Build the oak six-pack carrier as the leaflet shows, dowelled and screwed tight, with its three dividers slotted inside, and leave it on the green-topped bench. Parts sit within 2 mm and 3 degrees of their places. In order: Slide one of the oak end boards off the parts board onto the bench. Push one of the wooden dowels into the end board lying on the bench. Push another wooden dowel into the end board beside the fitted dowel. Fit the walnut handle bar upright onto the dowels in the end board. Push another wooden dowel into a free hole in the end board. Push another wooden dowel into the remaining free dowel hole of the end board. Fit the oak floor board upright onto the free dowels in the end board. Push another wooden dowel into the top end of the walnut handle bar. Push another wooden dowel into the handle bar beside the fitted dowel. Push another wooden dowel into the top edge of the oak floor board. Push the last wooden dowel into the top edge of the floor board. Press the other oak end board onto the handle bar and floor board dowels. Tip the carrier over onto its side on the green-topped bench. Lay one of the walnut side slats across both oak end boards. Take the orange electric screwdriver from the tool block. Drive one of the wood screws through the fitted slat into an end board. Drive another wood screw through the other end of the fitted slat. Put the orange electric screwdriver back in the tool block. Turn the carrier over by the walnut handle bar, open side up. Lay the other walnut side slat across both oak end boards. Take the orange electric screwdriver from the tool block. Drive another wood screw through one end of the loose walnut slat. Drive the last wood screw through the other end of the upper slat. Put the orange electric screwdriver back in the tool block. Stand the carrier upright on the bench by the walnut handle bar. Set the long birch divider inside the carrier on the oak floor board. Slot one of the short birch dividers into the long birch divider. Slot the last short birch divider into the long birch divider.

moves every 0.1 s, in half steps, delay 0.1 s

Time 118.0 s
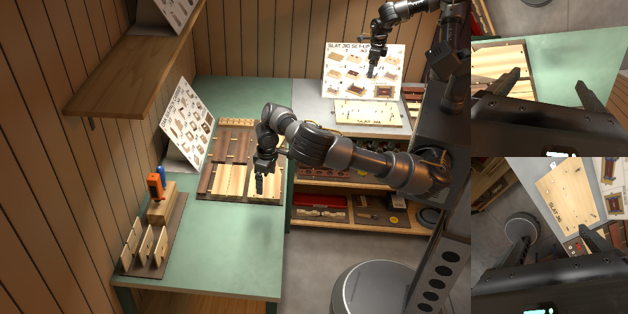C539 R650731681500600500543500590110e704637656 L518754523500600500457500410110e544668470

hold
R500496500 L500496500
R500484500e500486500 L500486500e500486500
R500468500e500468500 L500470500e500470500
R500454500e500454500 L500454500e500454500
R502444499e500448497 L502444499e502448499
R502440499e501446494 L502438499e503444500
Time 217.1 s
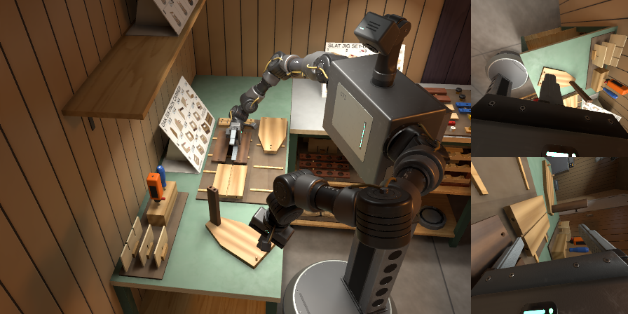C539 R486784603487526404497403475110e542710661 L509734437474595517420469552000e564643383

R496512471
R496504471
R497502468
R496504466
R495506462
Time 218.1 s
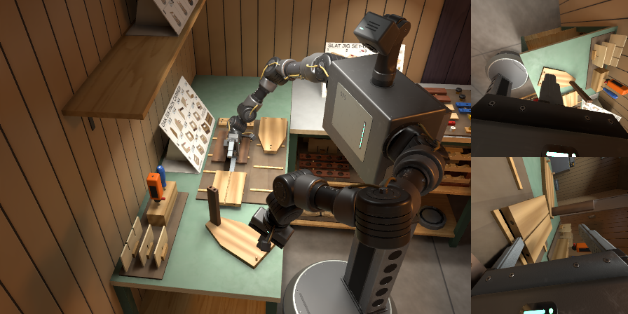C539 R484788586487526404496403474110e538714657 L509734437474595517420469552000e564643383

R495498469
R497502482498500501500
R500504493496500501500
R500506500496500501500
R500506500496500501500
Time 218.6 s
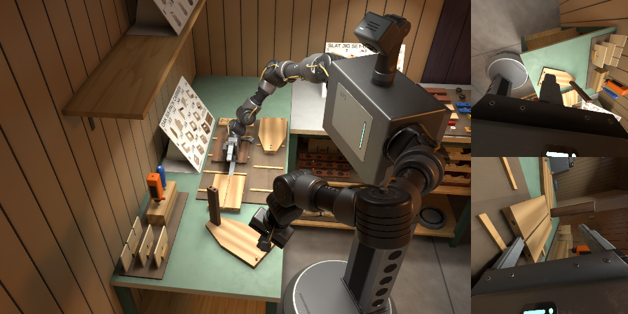C539 R483788581487524404497403476110e537716655 L509734437474595517420469552000e564643383

R499504491496500501500
R498504480
R495502469497500500500
R496502466
R496502466498500501500
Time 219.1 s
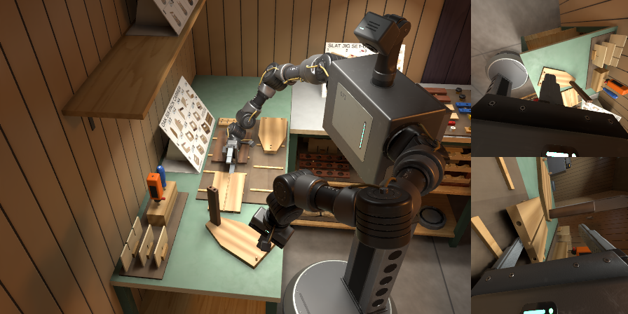C539 R483789577487522403497402478110e536718653 L509734437474595517420469552000e564643383

R496504471498500501500
R499502481
hold
hold
R500500500500500500460
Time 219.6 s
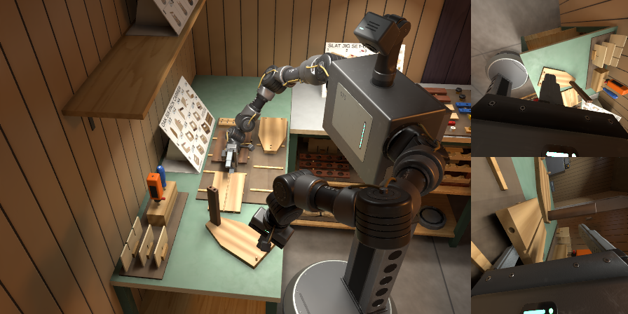C539 R482790573487521403497402479110e535720651 L509734437474595517420469552000e564643383

R500500500500500500460
R500500500500500500460
R500500500500500500460
R500498500500500500460
R500498500500500500460
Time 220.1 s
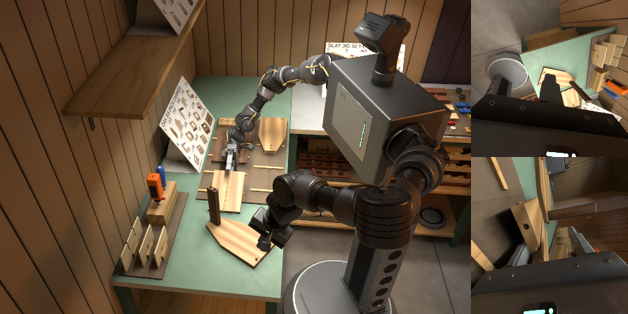C539 R482790573487521403497402479063e535721651 L509734437474595517420469552000e564643383

R500498500500500500460
R500500500500500500460
R500500500500500500466
hold
hold
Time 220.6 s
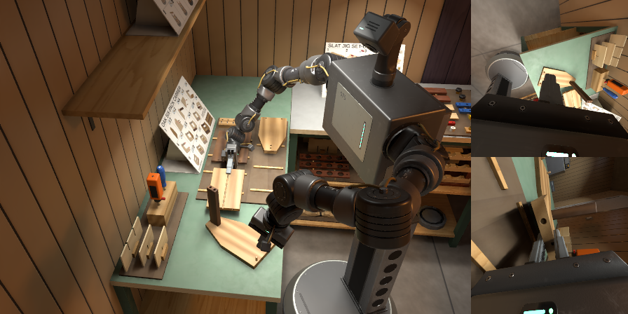C539 R482790573487521403497402479018e535721650 L509734437474595517420469552000e564643383

R502496499
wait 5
R500496500
hold
hold
R502482499 L497502500505498494500
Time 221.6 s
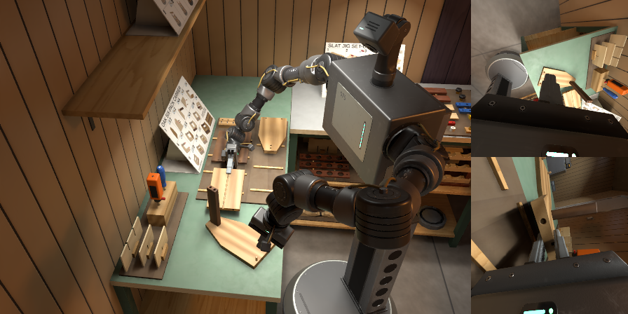C539 R482790573487522403497402478018e535720651 L509734437474595517420469552000e564643383

R503464498499500498500 L493506500512494489500
R508444494503504490500 L487510499519490482500e494512499
R514434488506508481500 L487512499521488478500
R520440483510512473500 L484512499524488476500
R523452481511512468500 L484512502524486476500
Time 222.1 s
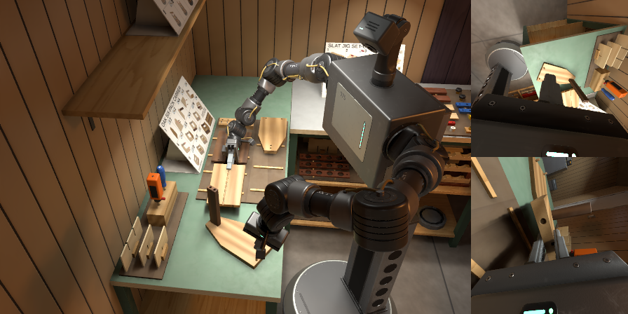C539 R483780571485527405488404474018e537710658 L506736437485595527413474543000e562646383

R525462480513512466500 L483512500524486476500
R523464481513514466500 L483510500524486476500
R525468480515514465500 L483510500524486476500
R525468477515514465500 L481510501524486476500
R525466473513516466500 L481510501524488476500
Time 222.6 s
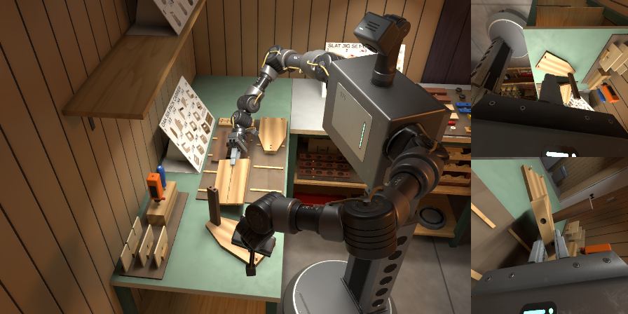C539 R489771566484545412458416465018e538700663 L502739437500589545405486528000e557653384

R524466468513518466500 L483510500524488476500
R522468465513518469500 L486508500521488478500
R521470461513520469500 L487506499516490481500
R519472455514522471500 L493502500
R519472450514522471500
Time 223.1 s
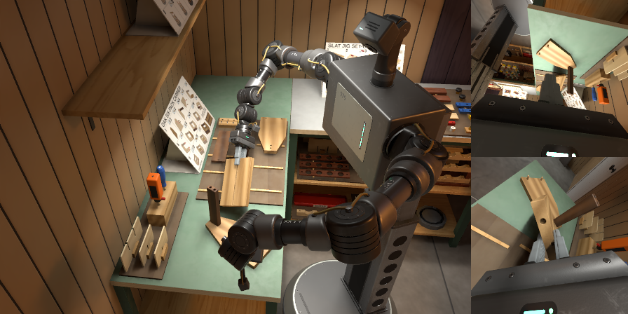C539 R494765559485559421434434464018e536698662 L498740437510580560402499518000e553659387

R517472444513524474500
R516474440513526474500
R517476437514528475500
R514478436514528475500
R513478435514528475500e407508406
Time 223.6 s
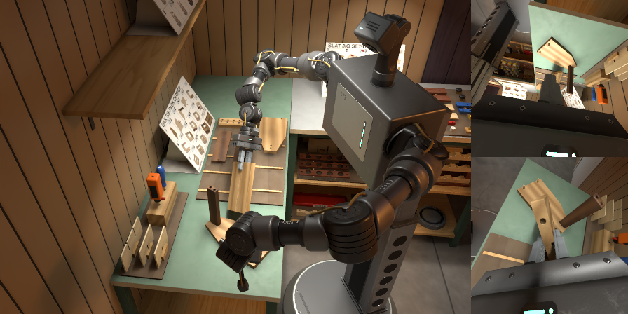C539 R498759546484573433415456472018e524703653 L498740437511579560402500518000e552659387

R514478434514528475500
R514476434514528475500
R517476434514528475500e404462367
R517476434517528476500e407436365 Le497496500
R518478436517528476500e420414363
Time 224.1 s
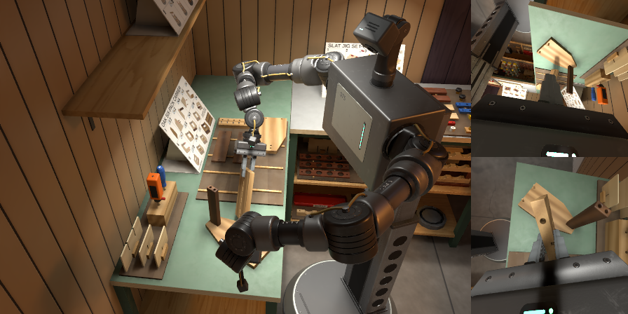C539 R501754529486585449403479491018e496698620 L498741437511579560402500518000e552660387

R517480434517530478500e436404361
R518484436517532478500e453406364
R517484434516532481500e469406363
R519488433516534481500e480408365 Le500502497
R519492433517534483500e495414364
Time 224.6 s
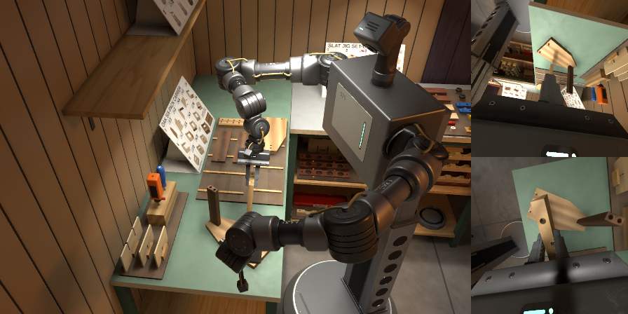C539 R505751513492594466401497515018e485676587 L498741437511579560402500518000e552660387

R519490430517534486500e507424368
R520500432518534487500e519440367
R519500430519534489500e527456371
R518500431519534492500e531476380
R520504432519534492500e537480386
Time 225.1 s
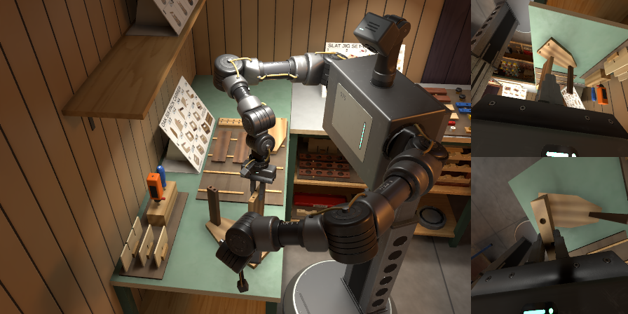C539 R509750498496598482408503540018e487663562 L498740437511579560402500518000e552659387

R522510433517534493500e543480391
R519514437517532493500e545492400
R515522455511522495500e532512431
R508528477505510497500
R502522496
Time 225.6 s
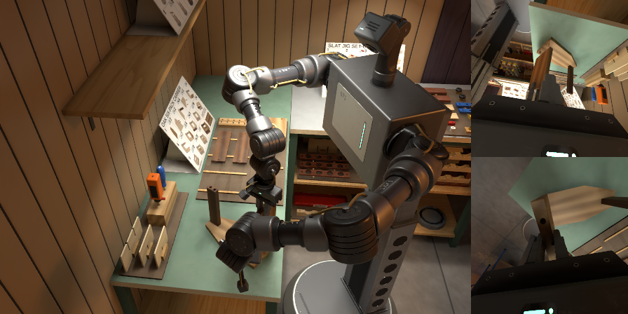C539 R514754483500600499422501563018e496661537 L498740437511579560402500518000e552659387

hold
R500498503
hold
R502496499501502502500
hold
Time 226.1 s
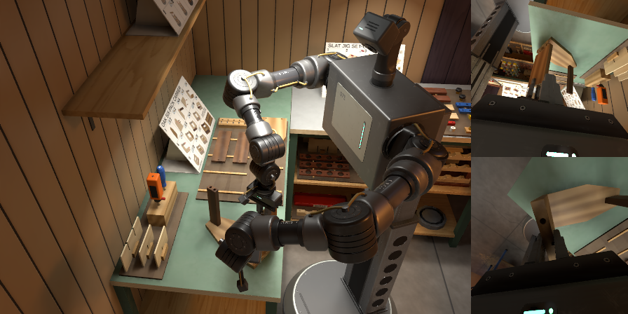C539 R514757482500600499423501563018e497664536 L498740437511579560402500518000e552659387

R500498500
hold
hold
R501498502502500499500
hold
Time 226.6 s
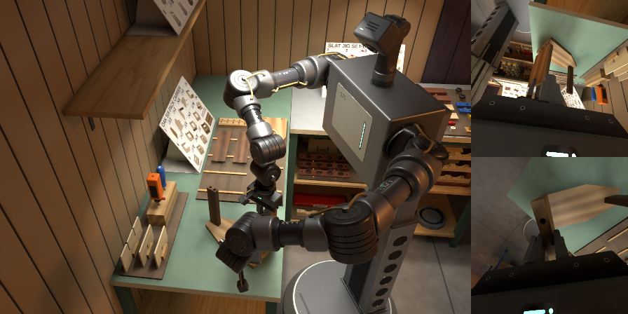C539 R514757482500600499423500564018e497664536 L498740437511579560402500518000e552659387

hold
hold
R501502502
R502506503500498500500
R504508502
